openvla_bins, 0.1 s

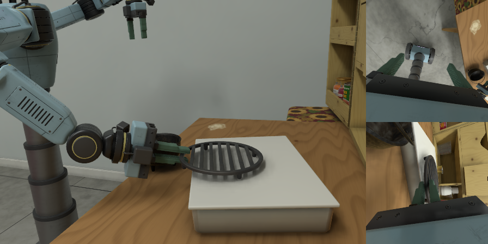R 0 73 666, 95 15 28, 21 -96 -20, 13. L -183 -348 1211, 7 96 27, 53 20 -83, 110. Camera 1248, -7 -96 -27

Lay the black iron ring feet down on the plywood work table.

128 127 128 128 128 128 0 128 128 128 128 128 128 255
